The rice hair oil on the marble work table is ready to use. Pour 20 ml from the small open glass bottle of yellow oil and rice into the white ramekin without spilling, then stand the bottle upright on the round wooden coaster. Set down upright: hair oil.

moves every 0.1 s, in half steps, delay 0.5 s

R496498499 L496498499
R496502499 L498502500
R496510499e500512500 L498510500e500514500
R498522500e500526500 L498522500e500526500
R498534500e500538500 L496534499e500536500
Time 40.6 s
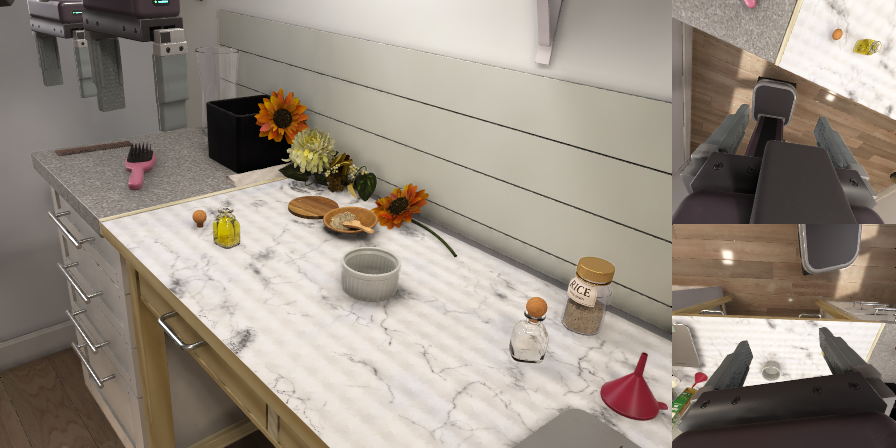C525 R452540402501600500420501560094e413425393 L399553478499600500579501439094e359440463

R498544502e504544501 L496544499e502544500
R496552501e508548502 L498554500e506550501
R496546499e504546501 L498548500e504548501
R498540500e500542500 L498540502e500542500
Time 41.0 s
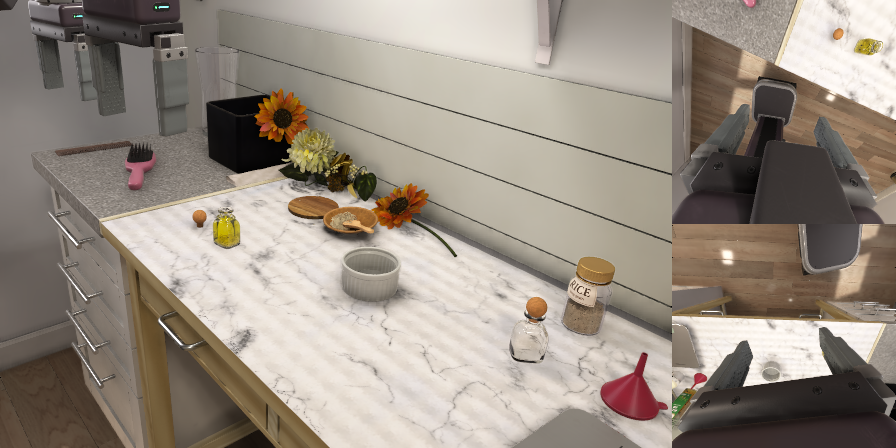C525 R452542401500600500420500560094e413426393 L399555478499600500579501439094e359441463

R498538500e498540500 L496536499e498540500
R496538499e500542500 L496538499e500542500
R496538499e500542500 L498540500e500542500
R498540500e500542500 L498540500e500542500
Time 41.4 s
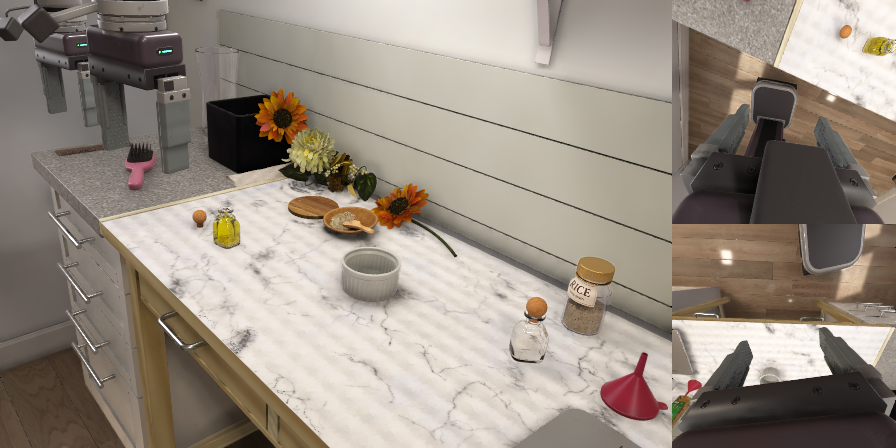C525 R452552402500600500420500560094e414436393 L399566478499600500579501439094e360451463

R498540500e500542500 L498540500e500542500
R498538500e500542500 L498540500e500542500
R498538500e500542500 L496540499e500542500
R496538499e500542500 L496540499e500542500
